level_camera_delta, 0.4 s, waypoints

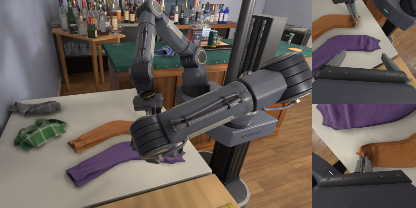R 7 477 690, 21 98 -3, -97 21 13, 5. L 26 421 466, 12 74 66, 98 0 -18, 110. Base. Camera 1301, 2 49 87, 100 -4 0

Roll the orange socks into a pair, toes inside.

R487493501497500476495 L500500500
